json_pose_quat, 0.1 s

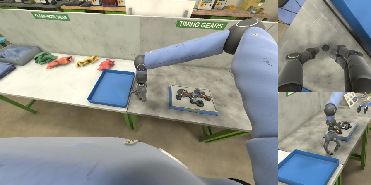R 544 168 28, 0 0 -100, 62 79 0, 32, tips 0 -28 177, 15 26 178, -15 26 178. Base. Camera 125 24 717, 55 21 -81, 35 -93 0
{"arm": {"position": [0.544, 0.168, 0.028], "rotation": [0.000, -0.327, -0.945, 0.002], "gripper": 0.032, "thumb": [0.000, -0.028, 0.177], "index": [0.015, 0.026, 0.178], "middle": [-0.015, 0.026, 0.178]}, "base": [0.000, 0.000, 0.000]}

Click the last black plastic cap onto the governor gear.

{"arm": {"position": [0.544, 0.167, 0.020], "middle": [-0.015, 0.027, 0.179]}}
